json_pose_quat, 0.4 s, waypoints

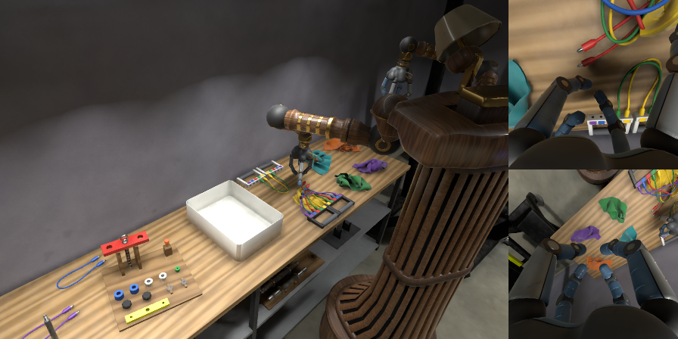R 569 -154 525, 0 0 -100, 81 58 0, 44, tips 0 -32 178, 31 0 179, 0 31 178, -32 0 179. L 641 304 67, 1 2 -100, -93 38 0, 163, tips 0 148 155, 17 0 179, 0 -34 132, -15 0 179. Base. Camera -901 1089 1170, 80 -26 -54, -28 -96 5
{"right": {"position": [0.569, -0.154, 0.525], "rotation": [0.000, 0.457, 0.889, 0.001], "gripper": 0.044, "thumb": [0.000, -0.032, 0.178], "index": [0.031, 0.000, 0.179], "middle": [0.000, 0.031, 0.178], "ring": [-0.032, 0.000, 0.179]}, "left": {"position": [0.641, 0.304, 0.067], "rotation": [0.009, -0.558, 0.830, 0.004], "gripper": 0.163, "thumb": [0.000, 0.148, 0.155], "index": [0.017, 0.000, 0.179], "middle": [0.000, -0.034, 0.132], "ring": [-0.015, 0.000, 0.179]}, "base": [0.000, 0.000, 0.000]}

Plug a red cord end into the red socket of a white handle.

{"right": {"rotation": [0.000, 0.457, 0.889, 0.002]}, "left": {"position": [0.628, 0.279, 0.067], "rotation": [0.003, -0.470, 0.883, -0.001], "middle": [0.000, -0.034, 0.133]}}
